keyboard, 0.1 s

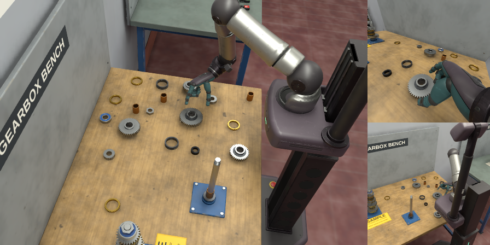R 132 1158 1103, -7 82 -56, -98 -17 -13, 56, tips 15 -1 124, 15 95 126, 6 44 74, -10 40 66, -22 39 60. Base. Camera 1236, 5 76 65, 100 -6 0

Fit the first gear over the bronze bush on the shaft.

-
